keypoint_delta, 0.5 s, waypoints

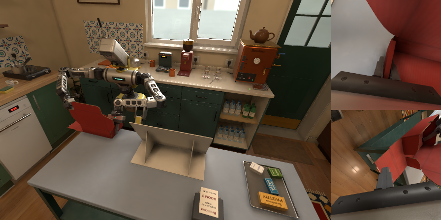R -669 729 1035, 55 74 -40, 65 -67 -36, 0. L -332 747 857, -10 84 -54, -97 4 25, 13. Base. Camera 800, 1 54 84, 100 -3 0

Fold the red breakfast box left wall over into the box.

R501500499499502501499502501 L498498497511497494486497499 B500500500
